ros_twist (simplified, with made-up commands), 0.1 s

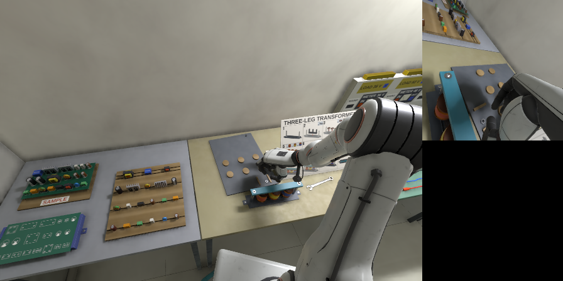R 580 13 60, -2 1 -100, 49 87 0, 7, tips 24 46 155, 25 87 157, 9 62 105, -14 57 94, -30 55 84. Base. Camera 21 173 859, 67 15 -73, 22 -98 0

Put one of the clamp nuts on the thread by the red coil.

twist: {linear: {x: 0.002, y: -0.004, z: -0.022}, angular: {x: 0.00, y: 0.00, z: 0.00}}
gripper: {position: 0.007}
thumb: {thumb_x: 0.000, thumb_y: 0.000, thumb_z: 0.000}
index: {index_x: 0.000, index_y: 0.000, index_z: 0.000}
middle: {middle_x: 0.000, middle_y: 0.000, middle_z: 0.000}
ring: {ring_x: 0.000, ring_y: 0.000, ring_z: 0.000}
little: {little_x: 0.000, little_y: 0.000, little_z: 0.000}
cmd_vel: {linear: {x: 0.000, y: 0.000}, angular: {z: 0.00}}
